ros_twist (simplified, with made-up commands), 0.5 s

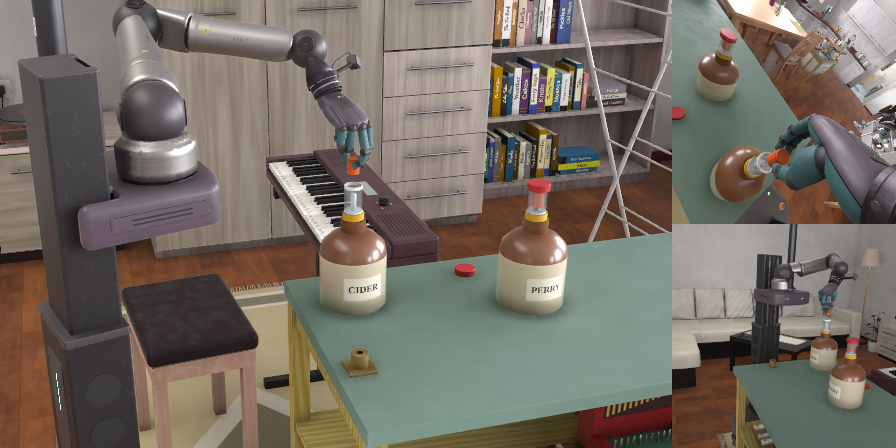R 466 -6 314, 0 0 -100, 22 -98 0, 17, tips 15 30 124, 24 62 126, 6 62 125, -10 43 56, -22 42 51. Base. Camera -495 -1529 927, 48 79 -38, 86 -52 0

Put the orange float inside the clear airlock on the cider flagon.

twist: {linear: {x: 0.000, y: -0.001, z: -0.048}, angular: {x: -0.03, y: 0.00, z: 0.00}}
gripper: {position: 0.002}
thumb: {thumb_x: 0.000, thumb_y: 0.000, thumb_z: 0.000}
index: {index_x: 0.000, index_y: 0.000, index_z: 0.000}
middle: {middle_x: 0.000, middle_y: 0.000, middle_z: 0.000}
ring: {ring_x: 0.000, ring_y: 0.000, ring_z: 0.000}
little: {little_x: 0.000, little_y: 0.000, little_z: 0.000}
cmd_vel: {linear: {x: 0.000, y: 0.000}, angular: {z: 0.000}}
